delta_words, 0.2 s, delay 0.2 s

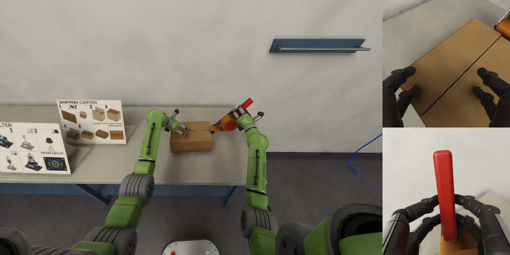R 284 450 617, -7 0 100, 77 63 5, 15, tips 18 -14 145, 18 16 146, -18 19 146, -18 -12 145. L -67 578 595, 42 76 50, 76 1 -65, 100, tips 18 58 147, 18 -58 146, -18 -54 147, -18 56 147. Base. Head -3 44. Camera 710, 0 70 72, 100 0 0

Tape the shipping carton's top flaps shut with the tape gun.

R left 54 up 39 near 4 tipaway 2 tipright 17 close 14t500532481i499455468m499452466r499538475 L left 1 down 7 near 1 tipaway 0 open 1t500500500i500500500m500493499r500506499 B500500500
